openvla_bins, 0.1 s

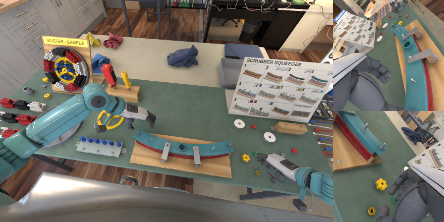R 393 238 557, 0 57 82, -29 -78 55, 15, tips 17 25 107, 17 68 108, 6 43 74. L -105 64 577, 0 58 82, -98 17 -12, 62, tips 15 -8 125, 23 -85 126, 7 -85 126. Base. Camera 651, 0 -58 -82

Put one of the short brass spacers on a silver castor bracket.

129 129 130 128 128 128 42 128 128 128 128 128 128 128 128 128 128 128 128 128 128 128 166 128 128 128 128 128 128 128 128 128 128 128 128
